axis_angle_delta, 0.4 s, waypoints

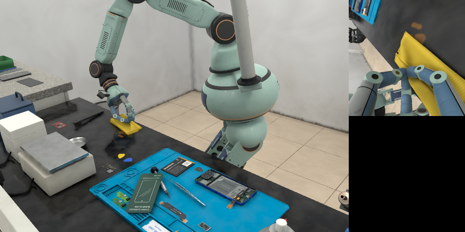R 360 221 23, -47 59 -66, 41 -51 -75, 0, tips 0 -7 144, 8 3 144, -8 4 145. Camera 120 1379 557, 5 -91 -42, -100 -2 -7

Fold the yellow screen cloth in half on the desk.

position: 0.0 -0.1 -0.3; rotation: 0.47 0.67 -0.58 0.9; thumb: 0.0 0.3 -0.1; index: -0.8 -0.3 -0.4; middle: 0.9 -0.3 -0.5
